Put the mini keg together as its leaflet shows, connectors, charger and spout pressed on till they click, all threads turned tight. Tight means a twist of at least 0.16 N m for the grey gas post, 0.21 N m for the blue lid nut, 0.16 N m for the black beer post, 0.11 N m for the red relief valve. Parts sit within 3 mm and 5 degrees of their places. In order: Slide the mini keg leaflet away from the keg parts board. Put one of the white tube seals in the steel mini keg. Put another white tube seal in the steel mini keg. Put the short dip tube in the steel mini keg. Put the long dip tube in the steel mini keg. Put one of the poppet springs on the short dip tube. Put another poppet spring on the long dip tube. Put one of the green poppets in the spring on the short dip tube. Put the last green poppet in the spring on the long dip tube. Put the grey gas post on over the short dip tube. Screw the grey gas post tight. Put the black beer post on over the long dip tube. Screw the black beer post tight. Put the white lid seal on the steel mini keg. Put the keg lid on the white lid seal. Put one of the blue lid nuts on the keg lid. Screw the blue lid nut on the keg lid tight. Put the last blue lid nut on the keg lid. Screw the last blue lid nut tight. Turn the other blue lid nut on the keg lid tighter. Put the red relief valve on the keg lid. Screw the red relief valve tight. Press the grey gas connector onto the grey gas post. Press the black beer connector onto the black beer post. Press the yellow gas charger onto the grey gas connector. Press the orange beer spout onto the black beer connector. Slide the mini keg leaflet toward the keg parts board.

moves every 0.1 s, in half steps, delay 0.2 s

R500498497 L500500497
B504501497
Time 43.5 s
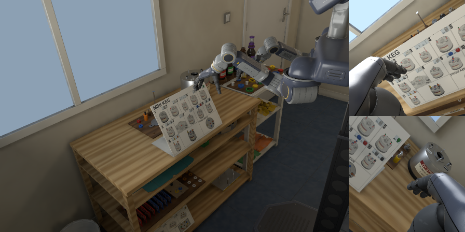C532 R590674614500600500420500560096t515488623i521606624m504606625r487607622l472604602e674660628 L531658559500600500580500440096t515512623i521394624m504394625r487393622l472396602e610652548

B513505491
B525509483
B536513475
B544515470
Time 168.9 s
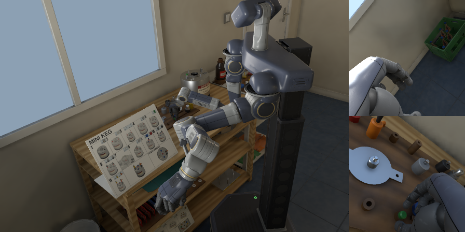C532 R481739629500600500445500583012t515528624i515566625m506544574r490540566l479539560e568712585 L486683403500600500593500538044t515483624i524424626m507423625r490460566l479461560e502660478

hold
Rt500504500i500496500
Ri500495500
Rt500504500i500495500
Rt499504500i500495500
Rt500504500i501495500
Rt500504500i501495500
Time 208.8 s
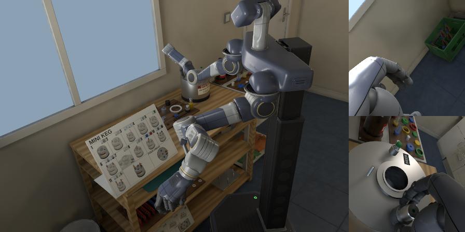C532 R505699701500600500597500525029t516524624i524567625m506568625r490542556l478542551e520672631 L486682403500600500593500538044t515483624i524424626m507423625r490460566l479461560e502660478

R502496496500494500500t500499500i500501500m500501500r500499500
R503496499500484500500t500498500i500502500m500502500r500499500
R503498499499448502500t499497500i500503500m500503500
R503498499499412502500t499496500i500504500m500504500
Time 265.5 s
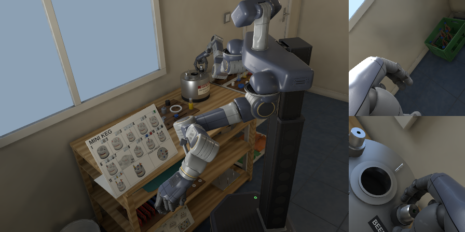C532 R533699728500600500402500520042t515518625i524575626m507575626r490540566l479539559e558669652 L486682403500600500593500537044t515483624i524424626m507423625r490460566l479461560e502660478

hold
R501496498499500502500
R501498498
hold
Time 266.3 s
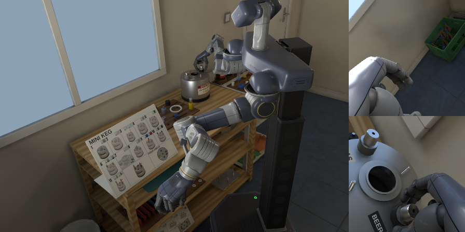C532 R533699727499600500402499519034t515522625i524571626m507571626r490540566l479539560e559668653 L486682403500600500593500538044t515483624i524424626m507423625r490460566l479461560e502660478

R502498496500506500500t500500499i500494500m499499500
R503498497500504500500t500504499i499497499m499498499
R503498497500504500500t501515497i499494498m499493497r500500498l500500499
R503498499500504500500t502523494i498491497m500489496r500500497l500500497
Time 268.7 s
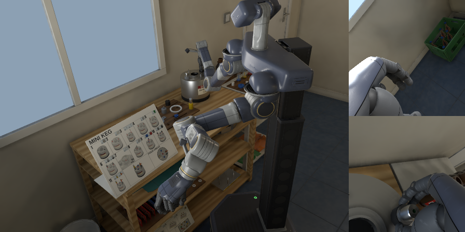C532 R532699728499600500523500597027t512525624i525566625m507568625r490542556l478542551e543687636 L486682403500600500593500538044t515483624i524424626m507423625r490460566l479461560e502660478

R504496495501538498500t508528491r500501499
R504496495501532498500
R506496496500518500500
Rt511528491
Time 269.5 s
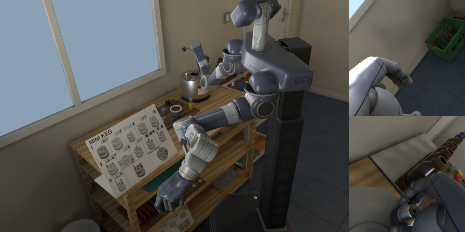C532 R532699728500600501546499589027t511525624i525565625m507568625r490543556l478542551e540684636 L486682403500600500593500538044t515483624i524424626m507423625r490460566l479461560e502660478

hold
hold
R503498497500500500500
hold
Rt512529490i496485495
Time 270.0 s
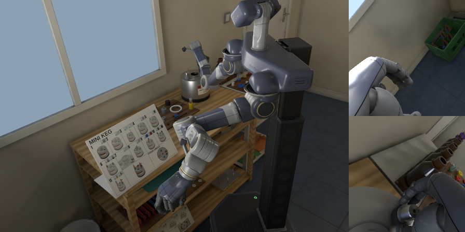C532 R532699728500600501545499589027t512525624i525566625m506568625r490543556l478542551e540684636 L486682403500600500593500538044t515483624i524424626m507423625r490460566l479461560e502660478

hold
Rt510523493i497488496m499488495
Rt504509498i499495499m500495499
Rt499500500i501500500m500501500
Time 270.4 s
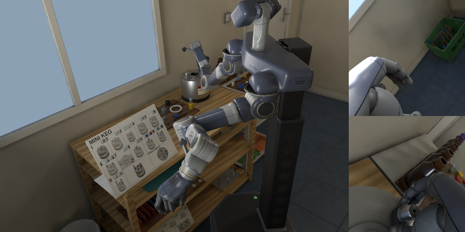C532 R532699728500600501545499589027t513525624i524566625m506568625r490543556l478542551e540684636 L486682403500600500593500538044t515483624i524424626m507423625r490460566l479461560e502660478

Rt500498500i501502500m500502500
Rt500497500i500503500m500503500
R501498498t500497500i500504500m500504500
Rt501494500i499507500m500505500r500499502l500499501
Rt502496500r500498506l501498505
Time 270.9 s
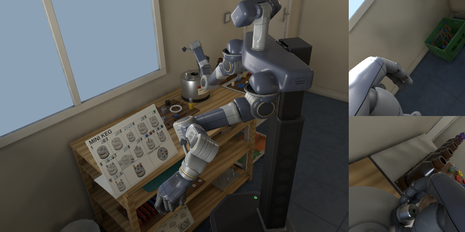C532 R533699727500600501546499589034t512522624i525569625m506571626r490543556l478542551e540684636 L486682403500600500593500538044t515483624i524424626m507423625r490460566l479461560e502660478

Rt502498500i499503500r500499504l500498504
Rr500499507l501498506
hold
Rt501501500r500499505l501499504
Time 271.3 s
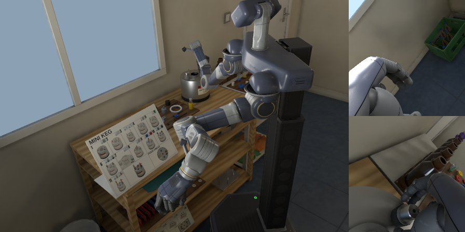C532 R532699728500600501546499589043t514518624i524575625m506575626r490541560l478540555e540684636 L486682403500600500593500538044t515483624i524424626m507423625r490460566l479461560e502660478

R503494499r500500502
R503476497l500500501
R504456495500502500500
R503448497
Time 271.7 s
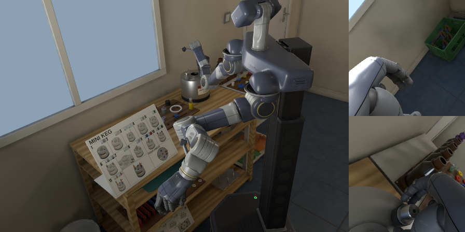C532 R532698728500600501546499589042t515518624i524575625m506575626r490540566l479539559e539683637 L486682403500600500593500538044t515483624i524424626m507423625r490460566l479461560e502660478

R503452499
R503470499
hold
hold
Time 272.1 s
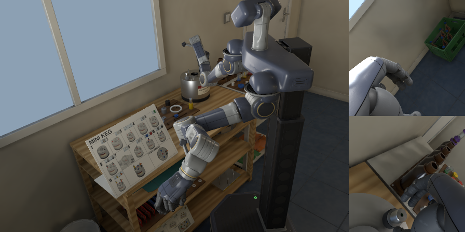C532 R533688727500600501546499589042t515519624i524575625m506575626r490540566l479539560e538679640 L486682403500600500593500538044t515483624i524424626m507423625r490460566l479461560e502660478

hold
Rt500497501i499504501m500497498
Rt500489502i497513502m499483489
Rt500478500i495523500m499472472
Rt500475498i494524497m500475461
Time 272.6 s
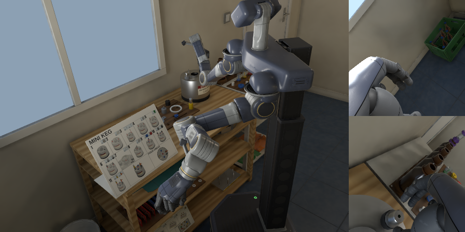C532 R533688727500600501546499589044t515517625i523578626m506573624r490540566l479539560e538679640 L486682403500600500593500538044t515483624i524424626m507423625r490460566l479461560e502660478

Rt500480497i494517496m501486466
Rm501498481
Rm500498492
Rm500499495
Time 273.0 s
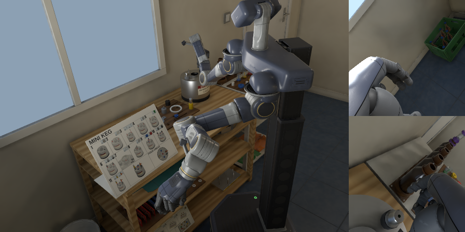C532 R533688727500600501546499589071t515488623i516605624m506544580r490540566l479539560e538679640 L486682403500600500593500538044t515483624i524424626m507423625r490460566l479461560e502660478

Rm500499496
hold
hold
hold
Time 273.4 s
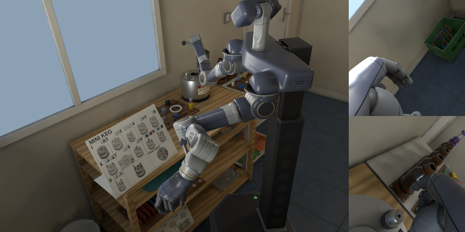C532 R533688727500600501546499589072t515487623i515606623m506543574r490540566l479539560e538679640 L486682403500600500593500538044t515483624i524424626m507423625r490460566l479461560e502660478

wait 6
R495482487t501506501i500487502
R486470474t501512501i500481497
R465476451502498501500t500513501i500484495
R449492428503496499500t499511498i500487485
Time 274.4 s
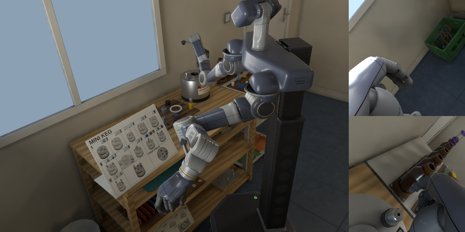C532 R530684724500600501546499589055t516496624i515589623m506543574r490540566l479539560e537679639 L486682403500600500593500538044t515483624i524424626m507423625r490460566l479461560e502660478

R440498415503496499500t500511492i501489486
R438498414503498499500t500513483i501489490
R438498414503498499500t501510485i502490497
R439500413502496501500t501511490i502489500
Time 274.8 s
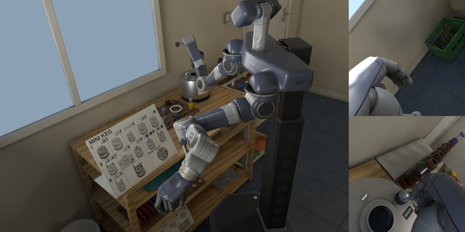C532 R518684708501600503544497590034t516511616i516576608m506543574r490540566l479539560e532685630 L486683403500600500593500538044t515483624i524424626m507423625r490460566l479461560e502660478

R439500413502496501500t501511497i501495500
R436498414503498499500t501510499i500495500
R436498414503498499500t501509500e469510448
R438500414503496499500t499497500i500497499e457506430
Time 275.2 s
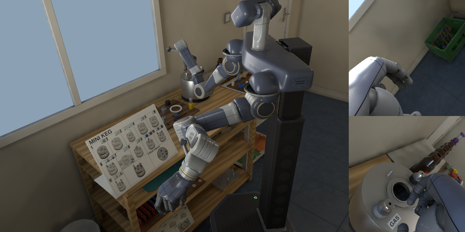C532 R504684689500600506542494591017t517524607i518567608m506543574r490540566l479539560e528690620 L486682403500600500593500538044t515483624i524424626m507423625r490460566l479461560e502660478

R439506417503496499500t500502498i501492497m500500498r500500498l500501498e456504418
R439514417502498501500t500501500i500499500m500501500r500500501l500501500e464504415
R444532421502498501500t501503500m500500501r500500501l500500501e476508412
R449550428503498499500i500502501e492512413
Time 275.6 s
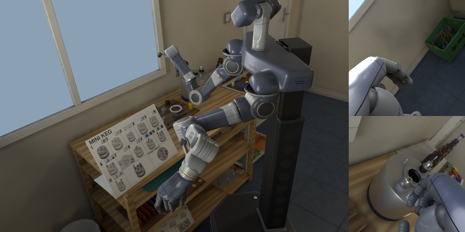C532 R489687669500600509540492591011t517527606i518562607m506544573r490540566l479539559e520692603 L486683403500600500593500538044t515483624i524424626m507423625r490460566l479461560e502660478

R459568441503498499500t500502500i500501500e513522433
R468584455t500502500
R479596473500498500500
R489602486
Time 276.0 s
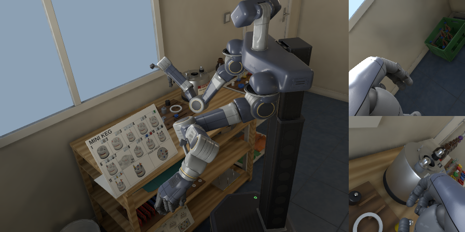C532 R480703657501599511539490592010t517529607i518564608m506543574r490540566l478539560e522696589 L486683403500600500593500538044t515483624i524424626m507423625r490460566l479461560e502660478

R498604495
R501602498
R503596499
R503584499
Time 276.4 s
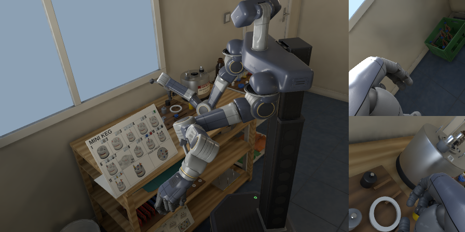C532 R479726656501599511538490592009t517530607i518564608m506543575r490540566l478539560e532702586 L486683403500600500593500538044t515483624i524424626m507423625r490460566l479461560e502660478

R502562501
R502538501
R502520501
R502510501
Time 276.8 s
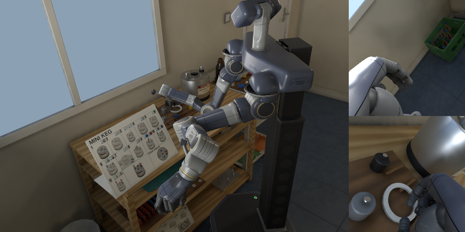C532 R479738656501599510538490592009t517530607i518564608m506543575r490540566l478539560e536704586 L486683403500600500593500538044t515483624i524424626m507423625r490460566l479461560e502660478

hold
R503500499
hold
hold
R500514500
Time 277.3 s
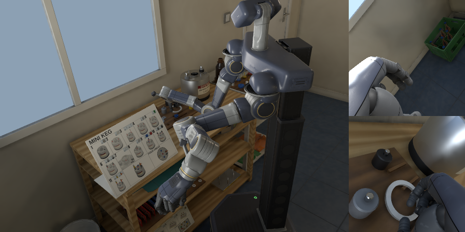C532 R479739656500599510538490592009t517530607i518564608m506543575r490540566l478539560e536705586 L486683403500600500593500538044t515483624i524424626m507423625r490460566l479461560e502660478

R499528502
R501530503502502501500
R502522501
R502514501500500500500
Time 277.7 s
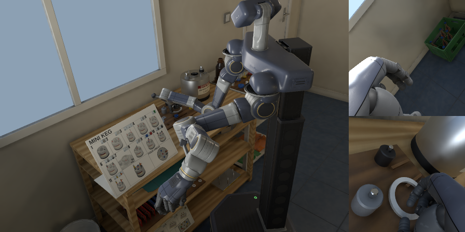C532 R479744656501599511539490592009t517530607i518564608m506543575r490540566l478539560e537705586 L486683403500600500593500538044t515483624i524424626m507423625r490460566l479461560e502660478

R502506501
R502502501
hold
hold
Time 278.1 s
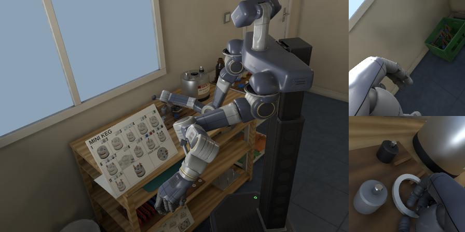C532 R479746656501599511539490592009t517530606i518564608m506543575r490540566l478539560e537705586 L486683403500600500593500538044t515483624i524424626m507423625r490460566l479461560e502660478

Rt500504500i500495500
hold
Ri500495500
Rt500502500i500495500
Rt500502501i500495500
Rt500502501i500495500
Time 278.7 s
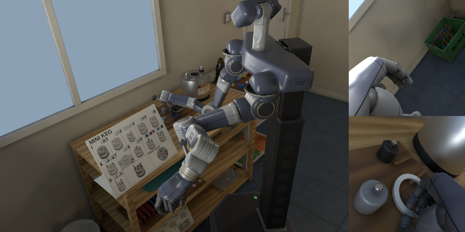C532 R479746656501599511539490592003t517534606i518559608m506543574r490540566l478539560e537705586 L486683403500600500593500538044t515483624i524424626m507423625r490460566l479461560e502660478

Rt500503501
Rt500500499i500498498m500500499r500500499l500500499
Rt501502498i501496497m500500497r500500497l501500498
Rt501504497i501494496l501500497
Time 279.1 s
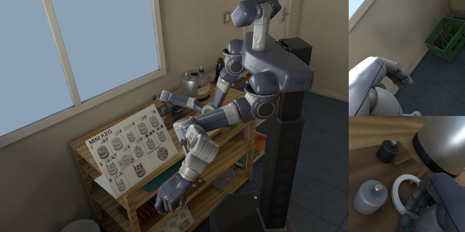C532 R479746656501599511539490592000t517535607i518556609m506543574r490540566l478539560e537705586 L486683403500600500593500538044t515483624i524424626m507423625r490460566l479461560e502660478

Ri501495497m500500497r500500497
Rt501506498i501494498m500500497r500500497l501500497
Rt501505498i501495498m500500497r500500497
Rt501503499i501497499m500500497r500500497l500500498
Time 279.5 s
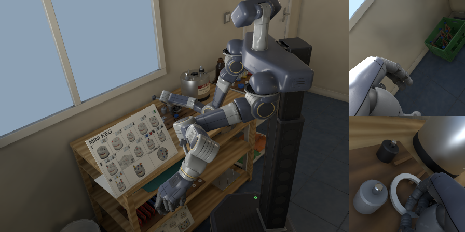C532 R479746656501599511539490592000t517535606i519555607m506543571r490540563l479539557e537705586 L486683403500600500593500538044t515483624i524424626m507423625r490460566l479461560e502660478

Rm500500497l500501498
Ri500498499m500501498r499501498
Rl500501499
R501500503r500501500
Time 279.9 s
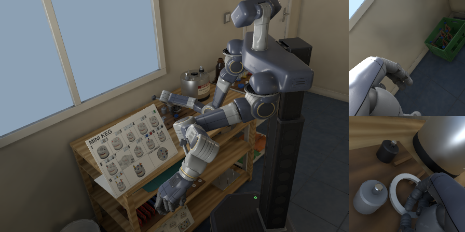C532 R479746656501599511539490592000t518535606i519555608m506544566r490541559l479540554e537705586 L486683403500600500593500538044t515483624i524424626m507423625r490460566l479461560e502660478

hold
hold
hold
R502490501
R503476499
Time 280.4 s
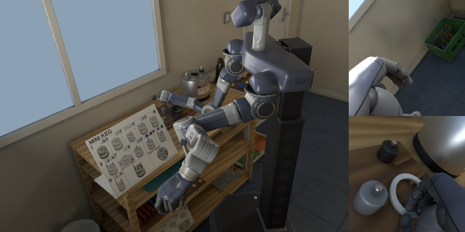C532 R479746656501599511539490592000t518535606i519555608m506544566r490541559l479540553e537705586 L486683403500600500593500538044t515483624i524424626m507423625r490460566l479461560e502660478

R501462498t500503499i500496499
R500448500i501496498
R502424501
R502404501t501504499r499501499
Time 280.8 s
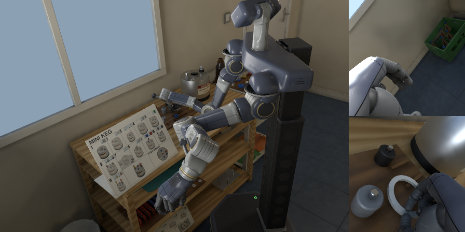C532 R479738656500599511539490592000t517535606i519555609m506544566r490541559l479540553e535704586 L486683403500600500593500538044t515483624i524424626m507423625r490460566l479461560e502660478

R502392501
R505390503t501505498i500495497m500500499l500501499
R511390509500498500500i501495497m500500498r500501498
R518394519498496499500t501506497i501494496l500501498
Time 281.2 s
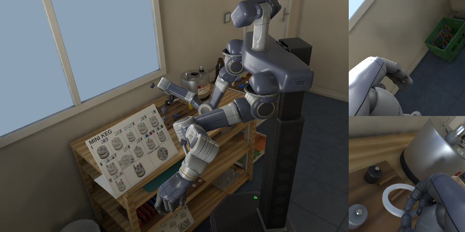C532 R479716656500599511539490592000t517535606i519555609m506544566r490542559l479541553e529701587 L486683403500600500593500538044t515483624i524424626m507423625r490460566l479461560e502660478

R530402536498494499500m500501498r500501498
R543414550498492499500t501507497i501493496
R554432564496488498500
R562450575494486499500m500500499
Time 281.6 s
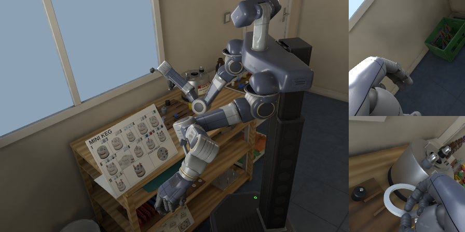C532 R485694663500600510534491594000t517535606i519555609m506545564r490543556l478542551e521695593 L486683403500600500593500538044t515483624i524424626m507423625r490460566l479461560e502660478

R570468583496484500500
R572480584496484500500
R572488584496484500500
R573492586496484500500
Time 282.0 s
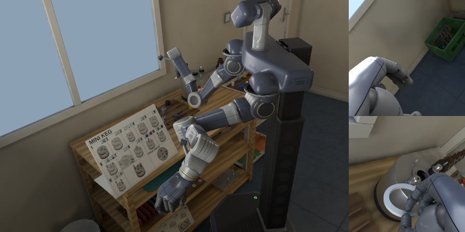C532 R497687679500600506525494597000t517535606i519555609m506545563r490543556l478542551e519691604 L486683403500600500593500538044t515483624i524424626m507423625r490460566l479461560e502660478

R573496586496484500500
R569504580496484498500
R553530562498488499500
R536552541497492501500
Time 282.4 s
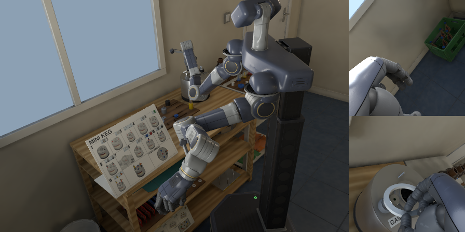C532 R512686697500600501513499599000t517535606i519555609m506545563r490543556l478542551e522687617 L486682403500600500593500538044t515483624i524424626m507423625r490460566l479461560e502660478

R518550517500496500500
R507534503
R499518497
R501510498
